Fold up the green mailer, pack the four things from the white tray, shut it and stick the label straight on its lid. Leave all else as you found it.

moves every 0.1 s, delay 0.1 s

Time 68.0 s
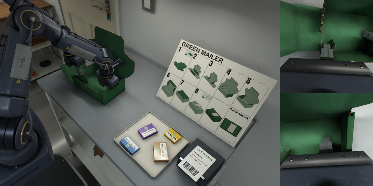C543 R463680443499598519574514434000e411572405 L425665463516599497575486436000e358555452

L492466509
L495477505
hold
hold
hold
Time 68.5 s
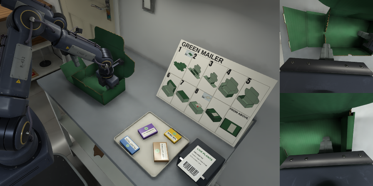C543 R463680443499598519574514434000e411572405 L422655465516599497575486436000e351552451

hold
hold
hold
L501500499
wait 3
L493498510499500498540
L485497520498500496540
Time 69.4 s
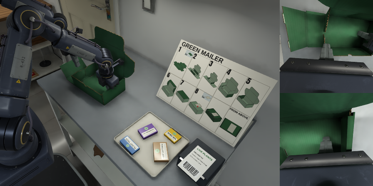C543 R463680443499598520574514434000e411572405 L422655465517599497575486436000e350552451

L481497525497500495540
L481498525497500495540
L482498525496500494540
L482498525496500494540
L481502526496500493540
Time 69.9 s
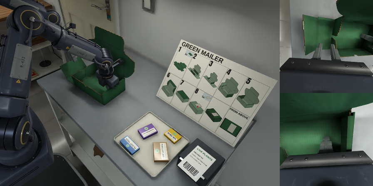C543 R463680443499598519574514434000e411572405 L413654479526596491573474437039e339553457

L482507525495500493500
L487518519493500492500
L495528509492500491500
L504533499492500492500
L512530490493501494500
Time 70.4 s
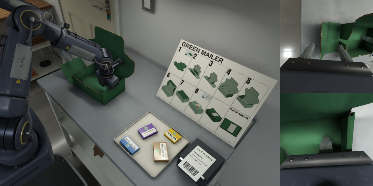C543 R463680443499598519574514434000e411572405 L407663488540590480568456441072e335561468

L518525485495501496500
L520519483497500497500
L520511483498500498500
L518505484498500498500
L515494488500499499500
